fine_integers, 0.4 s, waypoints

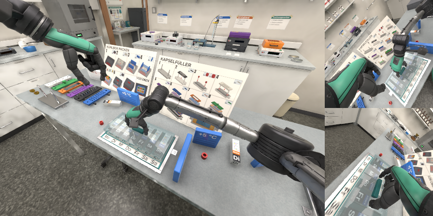R 446 133 936, 0 0 -100, 43 90 0, 51, tips 15 2 124, 15 91 126, 6 45 68, -10 42 59, -21 39 54. L 446 233 1174, 0 -1 -100, -65 76 0, 18, tips 15 -24 125, 15 -70 126, 6 -43 74, -10 -40 66, -21 -39 60. Base. Head 3 36. Camera 126 5 1341, 75 4 -66, 5 -100 0
44616,13261,93633,6916,30626,12,5087,1453,200,12424,1452,9104,12568,621,4471,6762,-1003,4181,5895,-2150,3948,5372,44639,23269,117362,10821,-29427,69,1750,1477,-2406,12473,1467,-6978,12565,647,-4334,7432,-992,-3989,6574,-2132,-3860,5982,0,0,0,510,6272

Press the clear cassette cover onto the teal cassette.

44543,13266,94838,6917,30629,0,4949,1464,203,12425,1455,9032,12566,621,4369,7412,-998,4127,6403,-2148,3915,5797,44616,23235,117398,10570,-29470,90,1714,1454,-2364,12470,1447,-7070,12559,633,-4379,7403,-1003,-4137,6400,-2092,-3910,5947,1,-34,1,508,6271
